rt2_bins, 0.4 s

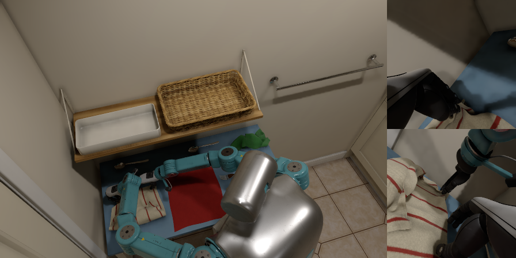R 622 162 22, 16 18 -97, 65 72 24, 47, tips 15 17 124, 21 78 126, 4 79 125. L 663 302 34, 3 2 -100, -64 -76 -3, 0, tips 14 -40 124, 22 -48 125, 3 -47 125. Base. Camera -86 397 1386, 48 -39 -79, -67 -75 -3

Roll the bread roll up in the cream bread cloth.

0 120 120 128 128 128 128 122 129 127 128 128 128 128 128 128 128 128 128 128 128 128 128 255 128 128 128 128 128 128 128 128 128 128 128 128
